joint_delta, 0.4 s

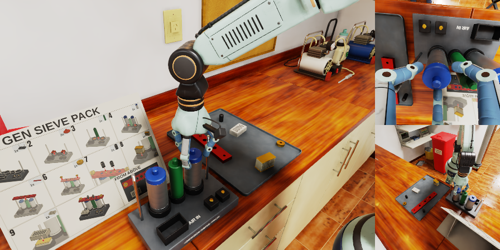R joints -27 21 98 -4 56 -32, 444 217 161, 0 -1 -100, 50 87 -1, 57, tips 0 -37 146, 32 18 147, -31 19 146. Torso joints 307. Base. Camera 98 545 570, 62 -56 -55, -68 -73 -2

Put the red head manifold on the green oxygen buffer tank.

R499490493501517500520t500490500i509505500m491505500 B500500500
